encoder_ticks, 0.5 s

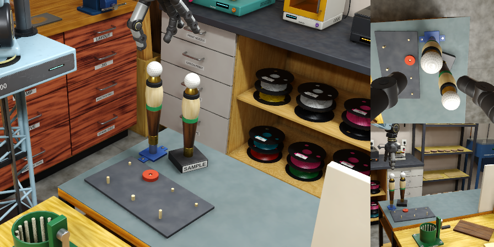R joints 37 16 63 105 -15 69 -53, 592 150 1239, 0 0 -100, 12 99 0, 64, tips 0 -45 176, 30 118 163, 0 43 178, -30 120 161. Torso joints 533. Base. Camera 1508 -875 1760, -54 69 -49, 77 63 4
2473,2225,2762,3245,1879,2827,1448,64,0,-45,176,30,118,163,0,43,178,-30,120,161,533,0,0,2048

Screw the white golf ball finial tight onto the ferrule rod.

2474,2222,2762,3239,1882,2838,1446,66,0,-45,176,30,125,157,0,43,178,-30,124,157,533,0,0,2048
